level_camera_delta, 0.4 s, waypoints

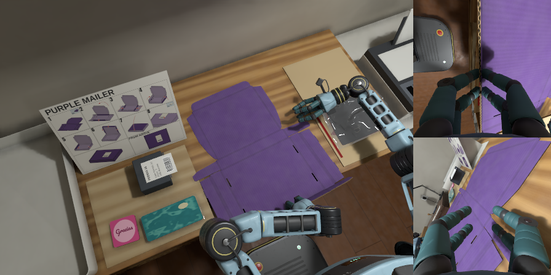R 354 952 485, -86 44 -27, 16 73 66, 35, tips 18 -25 131, 19 26 131, -19 26 131, -19 -25 131. L 299 988 129, -12 96 25, -42 -28 86, 0, tips 19 4 129, 19 -9 129, -19 -8 130, -19 5 130. Base. Camera 1030, 0 93 38, 100 0 0

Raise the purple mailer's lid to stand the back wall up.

R510501513462533468499t500500500i500499500m500500500r500499500 L501454500489505495501t500484491i500525484m500528482r500473482 B500500500
